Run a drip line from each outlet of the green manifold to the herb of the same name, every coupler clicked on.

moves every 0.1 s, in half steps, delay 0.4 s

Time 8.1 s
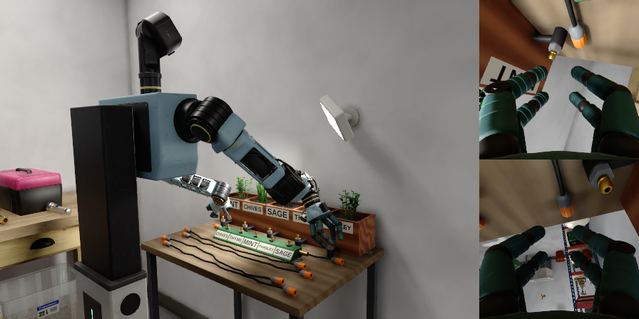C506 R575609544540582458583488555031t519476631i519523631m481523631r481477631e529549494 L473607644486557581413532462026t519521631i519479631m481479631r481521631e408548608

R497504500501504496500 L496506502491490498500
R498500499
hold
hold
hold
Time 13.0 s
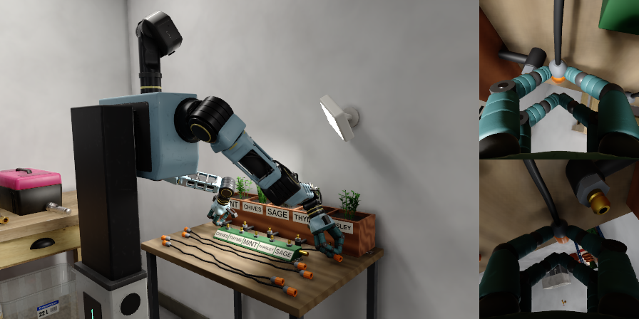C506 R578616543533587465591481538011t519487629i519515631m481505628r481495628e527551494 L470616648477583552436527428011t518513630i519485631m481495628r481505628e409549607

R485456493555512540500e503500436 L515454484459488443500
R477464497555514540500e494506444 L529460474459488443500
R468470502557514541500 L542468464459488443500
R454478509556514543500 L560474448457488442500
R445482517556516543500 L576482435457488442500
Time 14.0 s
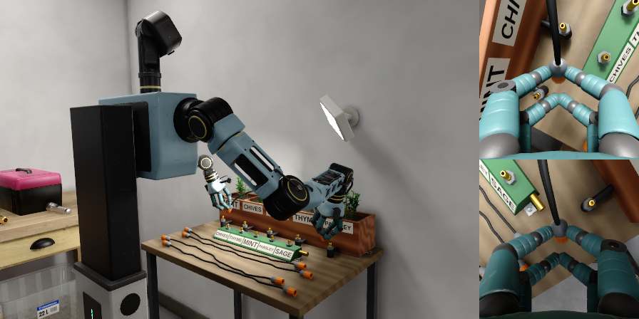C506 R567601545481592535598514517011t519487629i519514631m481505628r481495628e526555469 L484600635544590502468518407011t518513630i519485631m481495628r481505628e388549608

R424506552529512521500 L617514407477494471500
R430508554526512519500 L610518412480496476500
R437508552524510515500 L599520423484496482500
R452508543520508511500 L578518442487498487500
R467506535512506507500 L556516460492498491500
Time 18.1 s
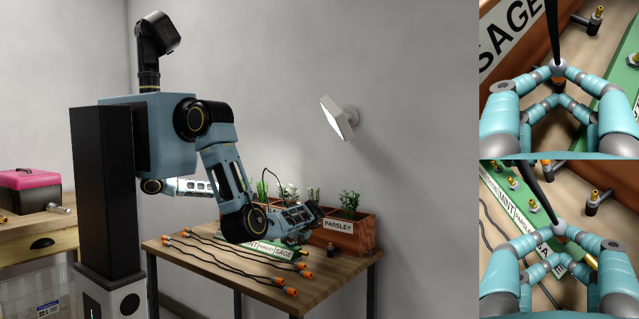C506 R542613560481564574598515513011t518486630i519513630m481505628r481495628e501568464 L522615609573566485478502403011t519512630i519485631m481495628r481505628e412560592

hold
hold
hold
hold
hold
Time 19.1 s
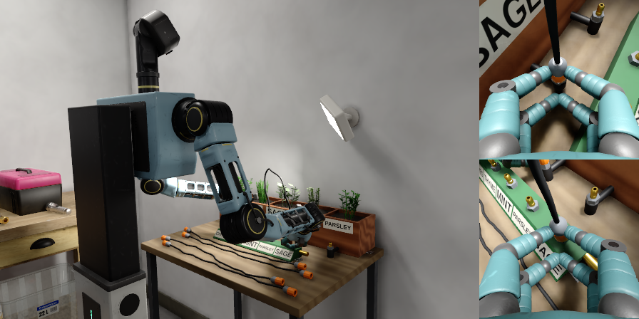C506 R542614560481564575598514513010t519487630i519513630m481505628r481495628e501568465 L522616609574565485478503403011t519512630i519485631m481495628r481505628e413560591

R497502500 L497502500
R497498500 L497498500
R497496500 L497496500
hold
Rt501522488i500465475m500471478r500529478
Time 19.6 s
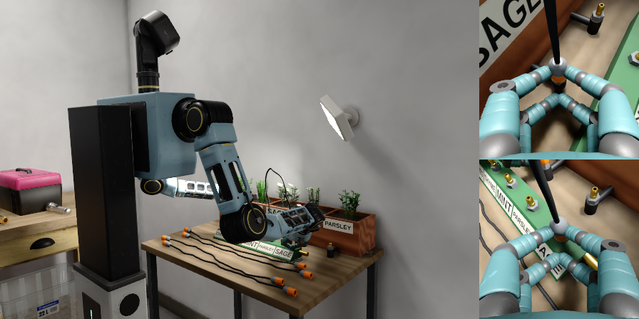C506 R542614560481564575598514513010t519487630i519513630m481505628r481495628e501568464 L522616609574566485478503403011t519512630i519485631m481495628r481505628e413560591

Rt501522487i500464474m500470477r500530477
hold
Rt501523487i500463473m500469476r500531476
hold
hold
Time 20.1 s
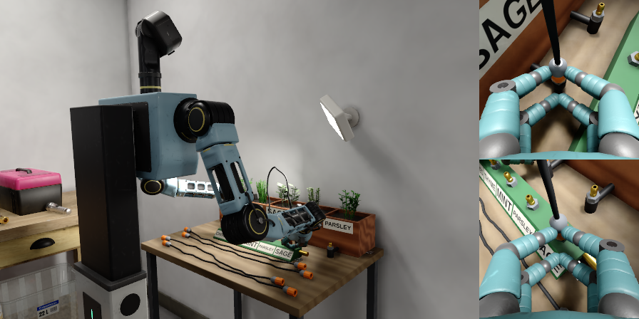C506 R543614559480565574598515513003t518490628i519510629m481505628r481495628e501568464 L522616609573567485478502403011t519512630i519485631m481495628r481505628e412560591

hold
hold
hold
hold
hold
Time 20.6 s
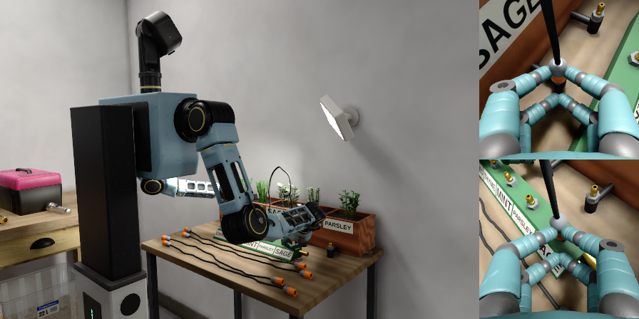C506 R543614559480565573598515513003t518491629i519510629m481505628r481495628e501568464 L522616609573567485478502403011t519512630i519485631m481495628r481505628e412560591

hold
R497498500
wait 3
L494498501
R497498500
Rm500470476r500530476 Lm500530476r500470476
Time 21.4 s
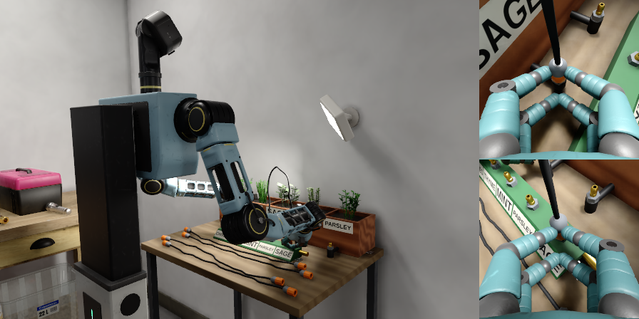C506 R543614559480565573598515513003t518490629i519510629m481505628r481495628e501568464 L522616609573567485478502403011t519512630i519485631m481495628r481505628e412560591

Rm500471476r500529476 Lm500529476r500471476
Rt500523486 Lt500473484i500542471m500528476r500472476
Rt500522487i500465475m500473478r500527478 Lt500482491i500530484m500519486r500481486
Rt500512493i500477486m500486489r500514489 Lt500496499i500508498m500502498r500498498
Rt500496500i500499498m500509500r500491500 Lt500502500i500499500m500494501r500506501
Rt500487503i500513502m500523504r500477504 Lt500503500i500497500m500492501r500508501
Rt501485503i500516502 L497500500t500506499i500494499m500487501r500513501
Rt501487503i500517503m500517504 Lt500510500i500491499m500486502r500514502
Rt500495500i500508501m500513503r500494501 Lt500507501i500495500m500488503r500512503
Rt500499500i500501500r500499500
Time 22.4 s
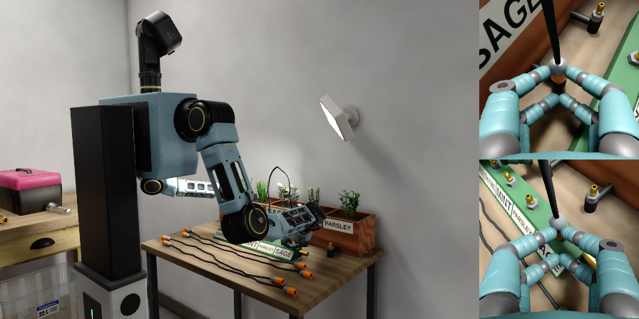C506 R543614559480565574598515513008t518487629i519511629m481511627r481488628e501568464 L522616609573567485478502403016t519515630i519482631m481491628r481509628e412560592

R501502496498500499500t500502500m500510503r500501500 L497496500500500503500
R503494487494498495500m500510503 L486484501502502507500
R506484474488494490500t500501500m500510503r500502500 L469470506506504515500
R511472458478490482500 L449454512511506524500
R513462446469486475500m500502501 L428442519515510535500
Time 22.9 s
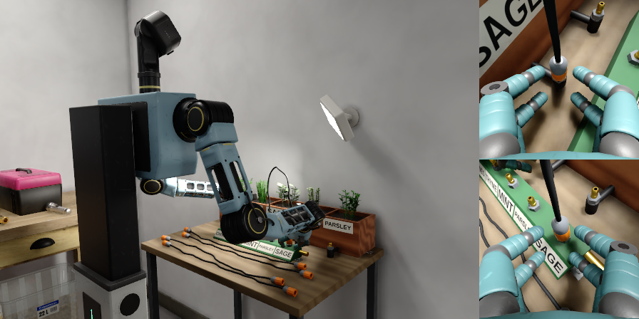C506 R542613559481565573598515513033t519476631i519525631m481521630r481474631e501568464 L522616610573567485478502403031t519523631i519476631m481476631r481524631e412560592

R514458442460482467500m500496499 L407436525520512545500
R511458445453480462500m500495499 L394440532524516553500m500501500r500499500
R508464455450478460500m500495499r500501500 L386450536526518557500
R505470465450478460500 L382462541527520558500
R500478474447478460500 L379474544527520558500
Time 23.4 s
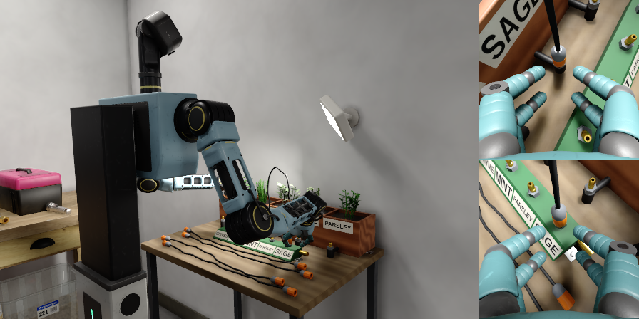C506 R545609552484575564598506517031t519477631i519524631m481529632r481475631e503566459 L513609612562577487474504404031t519523631i519476631m481476631r481524631e407559596

R497486482447480460500 L377486544527520558500
R493494487447480460500 L375496546529522557500
R490502490446480462500 L375508546529522557500
R488508493446480462500 L374516544530524558500
R486514491446478462500 L374524544532524556500
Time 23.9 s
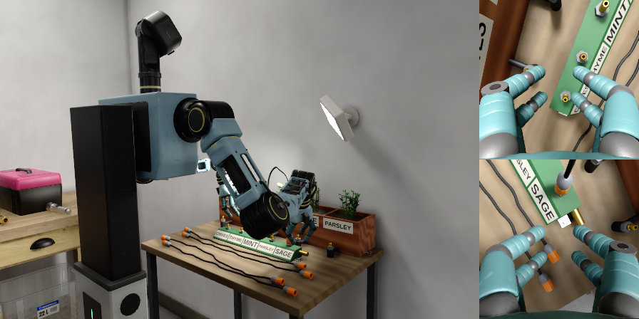C506 R546604544500594533594488533031t519477631i519524631m481524631r481476631e513560456 L490601619528596497460509409031t519523631i519476631m481477631r481524631e400552606

R486522491446478462500 L376530541533524555500e473480517
R488526490445478463500 L379536538533524555500
R489532488447480464500 L387540535536526555500
R492534488447480464500 L396542529537526553500
R494534488451480468500 L413542522535524549500
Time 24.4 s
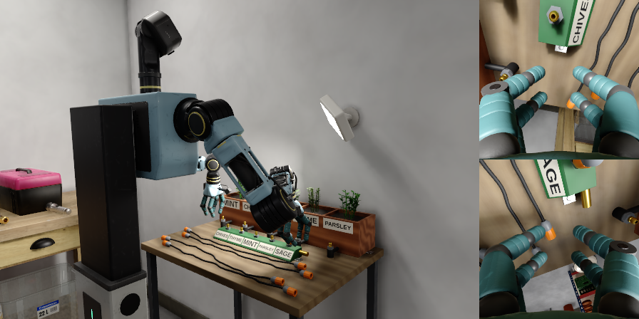C506 R545605541525597499583479552031t519477631i519524631m481524631r481476631e519559465 L465604629492598516443508419031t519523631i519476631m481477631r481524631e394546611

R496532489456482472500 L432538514530520542500
R498526493465486479500 L454532506525516533500
R499520494474490484500 L470524502520512524500
hold
L491506498
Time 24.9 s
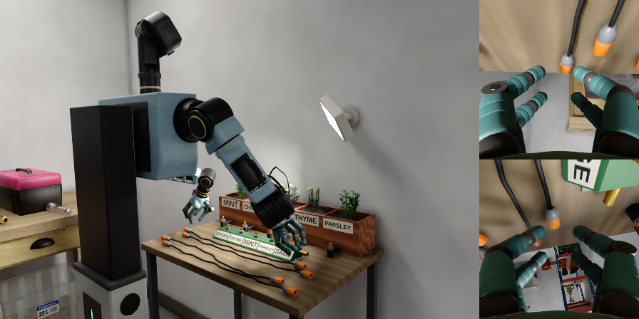C506 R544612539549582471569483570031t519477631i519524631m481524631r481476631e519560477 L444611636464584542428503431031t519523631i519476631m481477631r481524631e390545612

hold
hold
hold
hold
hold
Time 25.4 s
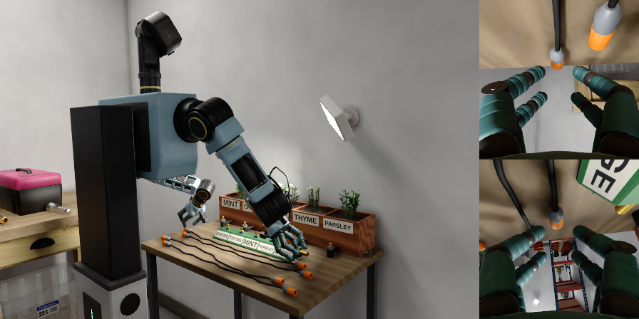C506 R544615538558573463564487576031t519477631i519524631m481524631r481476631e518561483 L439615636457574552423500436031t519523631i519476631m481477631r481524631e391547610

hold
L503498497
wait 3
R506510492 L494508508
R513520487 L489520514500502503500
R514530486500502500500 L486530517
R510534488t500505500i500495500m500494500r500504500 L490534512502504501500t500496500i500505500m500504500r500496500
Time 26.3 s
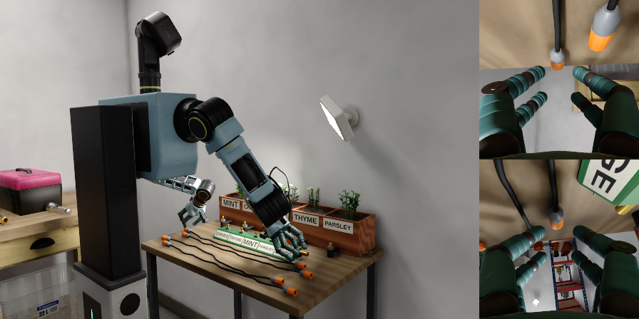C506 R544615538558573463564487576031t519477631i519524631m481524631r481476631e518561483 L439615636457574552423500436031t519523631i519476631m481477631r481524631e391547610

R506532492 L494532508
R501526496t500505500i500495500m500494500r500504500 L497526503t500496500i500505500m500504500r500496500
R500516497500500500500t500505500i500495500m500494500r500504500 Lt500496500i500505500m500504500r500496500
Rt500505500i500495500m500494500r500504500 L498508499t500496500i500505500m500504500r500496500
Rt500505500i500495500m500494500r500504500 L498502499t500496500i500505500m500504500r500496500
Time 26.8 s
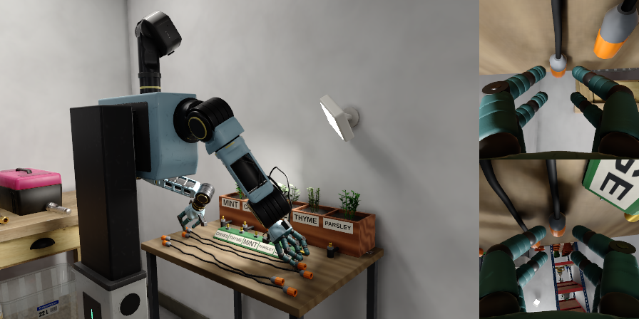C506 R546620536557573463565488575027t519479631i519522631m481521631r481478631e518561482 L438620639457573553422500437027t519521631i519478631m481478631r481522631e392548610

Rt500500499i500500499m500495500r500504501 Lt500501500i500499500m500504500r500496500
Ri500500499r500504500 Li500500499m500504500r500496500
Rr500505500 Lm500504500r500496500
Rt500501500i500498499m500498499r500501499 Li500501500m500504500r500496500
Rt500512496i500481493m500482491r500516492 Lt500494498i500509497m500507497r500493497
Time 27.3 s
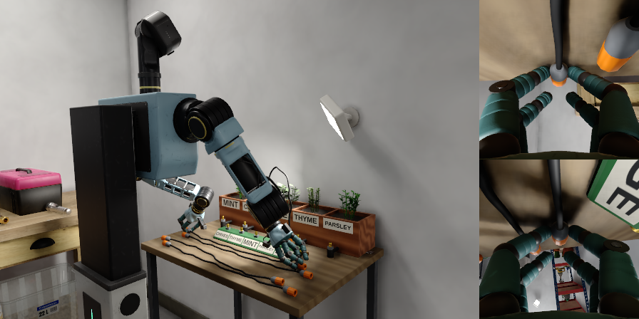C506 R546622536557573462565488575017t519484632i519518632m481513631r481483631e517562482 L437622639457573554422500438018t519517631i519483632m481484631r481516631e392549609

Rt500522489i500467482m500468479r500530481 Lt500483493i500525488m500522488r500478488
Rt500525487i500464478m500468477r500532479 Lt500474486i500538476m500533476r500466476
Rt500519491i500471485m500479486r500522487 Lt500473485i500540473m500531476r500468476
Rt500512496i500480492m500487493r500513494
Lm500530477
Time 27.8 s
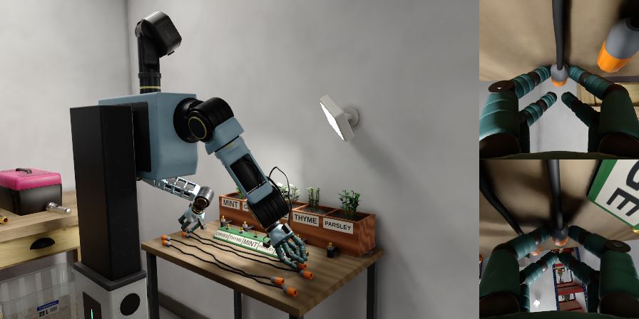C506 R547622536557573462565488575015t518485630i519517630m481504628r481492628e517562482 L437623639457573554422500438017t519517630i519484631m481491629r481509629e392549609

hold
R498498499503504500500t500512495i500479491 L498496499497498497500
R498494499507508498500 L498492499493496489500
R496486499515516497500 L496484502488494480500
R493478499525524495500 L493478505483492471500
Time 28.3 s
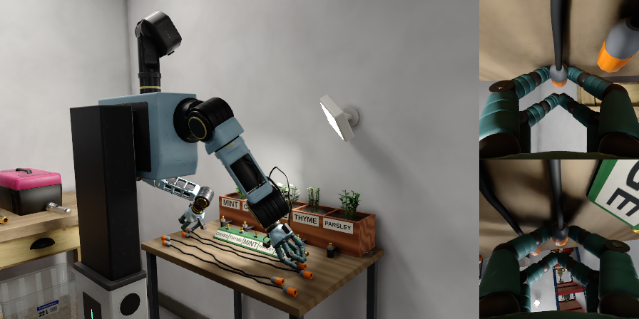C506 R547622536557573462565488575015t518486630i519517631m481503628r481492628e517562482 L437623639457573554422500438013t519515629i519485630m481495627r481505627e392549609

R488472498535534492500 L490472510476488460500
R486466501542540490500 L487466516469486452500e420448520
R482464506548542488500 L487464523467484445500
R479462514551542488500t500514494i500477490m500485491r500516492 L486462527466484444500
R473464517554542487500 L486464530464484443500
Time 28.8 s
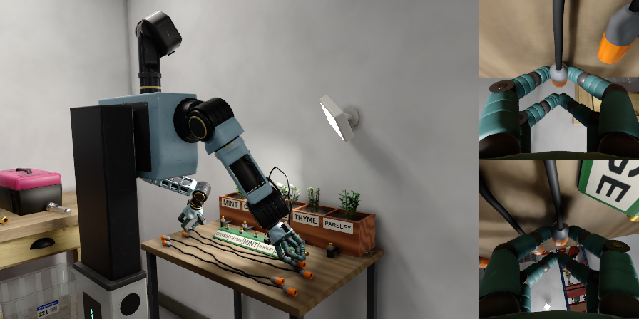C506 R546620536555575464571480567015t518486630i519517631m481503628r481492628e516562481 L437621640464581547424504435013t519515629i519485630m481495627r481505627e388547610

R471466523555540486500t500516492i500473486m500481488r500519489e478512480 L488466534463484441500
R466468529557538484500t500519491i500469483m500477485r500523486e475512483 L490468538464482440500
R463470537558534483500t500522489i500466480m500474482r500526483 L493470541464482440500
R456472544561532482500t500524487i500462476m500471478r500529479 L497470542463482441500
R450472552561530482500t500526485i500459472m500468474r500532475 L504472542463482441500
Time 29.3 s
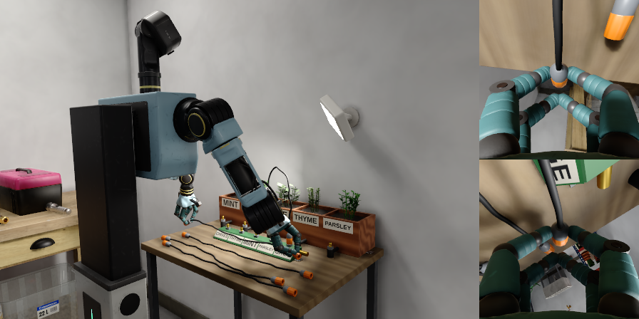C506 R542614538552582475584457534014t518486630i519517631m481503628r481493628e513564476 L435615644493597524435514425013t519515629i519485630m481495627r481505627e371536613

R441474563562526484500 L513476538463482441500
R434478575564522482500 L524478535463480441500t500475487i500540472
R425482589565516483500m500469474e450518524 L540478527464480443500
R417486600565512486500e451516532 L557480515464482445500
R411490610563506492500e452512541 L577482500466484449500
